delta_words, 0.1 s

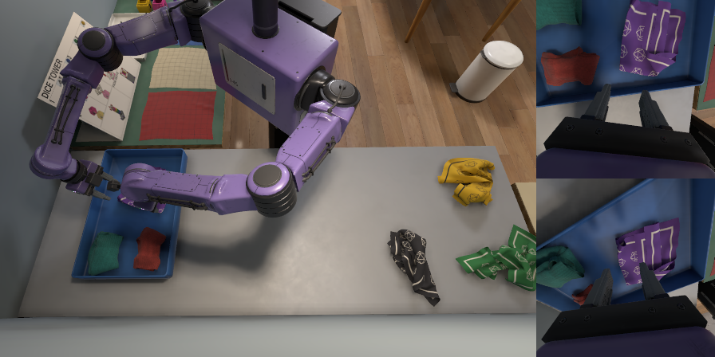R -532 851 357, 21 98 3, 25 -9 96, 48. L -356 826 308, -19 97 14, 27 -9 96, 51. Base. Camera 1757, -1 91 42, 100 1 0

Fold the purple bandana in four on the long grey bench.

R down 23 tipaway 0 L left 35 down 34 away 12 tipaway 0 B500500500
